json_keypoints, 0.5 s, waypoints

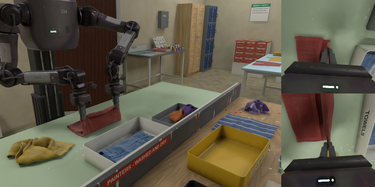R 385 -78 108, 10 -1 -100, 100 -1 10, 5. L 394 151 105, 10 0 -100, 100 0 10, 5. Base. Camera 1238 -671 562, -60 74 -31, 78 63 0
{"right": {"points": [373.5, -76.8, 227.0, 372.8, -77.4, 106.3, 397.7, -77.6, 108.8]}, "left": {"points": [382.1, 150.8, 224.3, 406.2, 151.1, 106.1, 381.3, 151.1, 103.7]}, "base": [0.0, 0.0, 0.000]}

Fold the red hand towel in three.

{"right": {"points": [200.6, -73.5, 132.8, 259.1, -74.3, 27.3, 280.0, -74.4, 41.9]}, "left": {"points": [209.7, 155.7, 131.4, 288.9, 155.7, 40.3, 268.5, 155.9, 26.0]}}
